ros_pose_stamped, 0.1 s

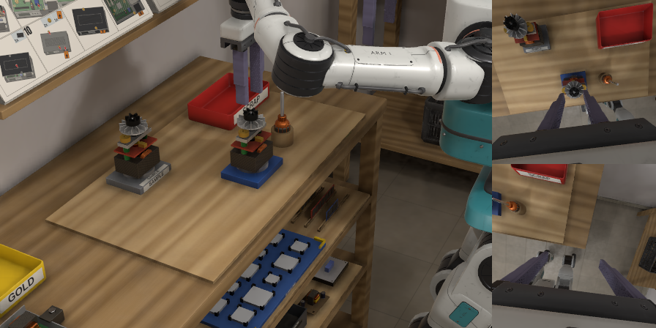R 355 -153 205, 0 0 -100, 0 -100 0, 128. L 487 233 196, 1 0 -100, -4 -100 0, 46. Base. Camera -198 1517 955, 40 -74 -54, -89 -46 -3
right_pose: {position: {x: 0.3553, y: -0.1534, z: 0.2051}, orientation: {x: -1.000, y: 0.001, z: 0.000, w: 0.000}}
right_gripper: {position: 0.1280}
left_pose: {position: {x: 0.4866, y: 0.2328, z: 0.1958}, orientation: {x: 1.000, y: -0.021, z: 0.003, w: 0.001}}
left_gripper: {position: 0.0459}
base: {forward: 0.0000, left: 0.0000, turn_left: 0.000}

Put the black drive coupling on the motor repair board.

right_pose: {position: {x: 0.3552, y: -0.1534, z: 0.2051}, orientation: {x: -1.000, y: 0.001, z: 0.000, w: 0.000}}
left_pose: {position: {x: 0.4866, y: 0.2329, z: 0.1927}, orientation: {x: 1.000, y: -0.021, z: 0.002, w: 0.001}}
base: {forward: -0.0002, left: 0.0000, turn_left: 0.000}
